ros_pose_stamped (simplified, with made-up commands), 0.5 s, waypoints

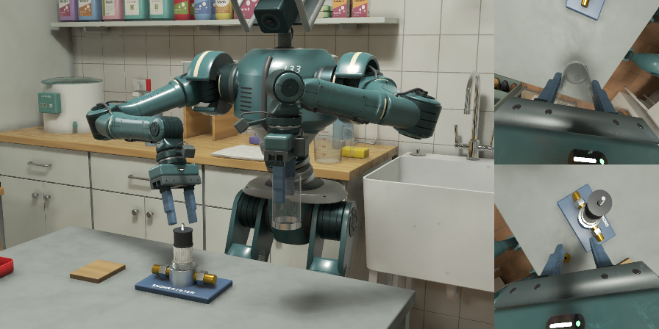R 464 -55 129, 25 34 -91, 94 -30 15, 48. L 507 209 227, -1 1 -100, -99 -12 0, 56. Base. Camera 1613 688 528, -87 -44 -20, -45 89 0
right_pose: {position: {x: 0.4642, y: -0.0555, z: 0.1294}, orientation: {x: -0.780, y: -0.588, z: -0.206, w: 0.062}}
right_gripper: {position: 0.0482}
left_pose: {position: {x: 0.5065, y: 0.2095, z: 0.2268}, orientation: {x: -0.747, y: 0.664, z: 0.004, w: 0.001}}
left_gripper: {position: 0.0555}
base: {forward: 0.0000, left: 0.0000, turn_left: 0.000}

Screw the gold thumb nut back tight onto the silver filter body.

right_pose: {position: {x: 0.4182, y: -0.0776, z: 0.0643}, orientation: {x: -0.673, y: -0.739, z: -0.024, w: 0.003}}
left_pose: {position: {x: 0.5065, y: 0.2094, z: 0.2272}, orientation: {x: -0.747, y: 0.664, z: 0.004, w: 0.001}}
left_gripper: {position: 0.0458}
base: {forward: 0.0000, left: 0.0001, turn_left: 0.000}
